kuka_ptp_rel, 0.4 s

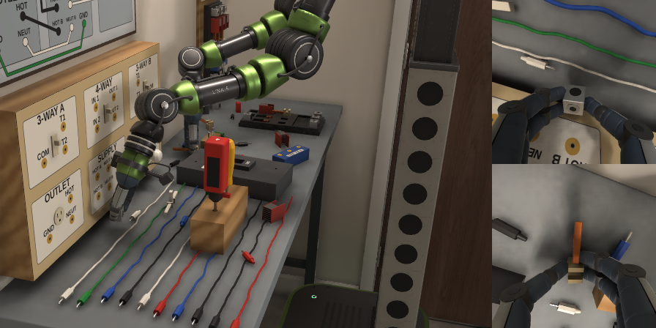R joints -36 33 38 40 -67 89, 499 162 873, 1 -4 -100, 38 -92 4, 11, tips 0 -14 145, 12 14 146, -12 15 147. L joints 46 20 63 -19 -51 -110, 501 634 904, 37 -9 -92, -15 98 -15, 20, tips 0 19 145, 12 -18 146, -12 -18 146. Torso joints 799. Base. Camera -35 1703 1492, 22 -90 -38, -97 -25 4

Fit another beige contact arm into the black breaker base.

R: PTP_REL {A1 0.02, A2 -2.89, A3 9.65, A4 -1.60, A5 -5.23, A6 4.54}
R: GRIP(0.0)
L: PTP_REL {A1 0.00, A2 -0.04, A3 0.07, A4 0.01, A5 -0.02, A6 -0.01}
L: GRIP(5.4)
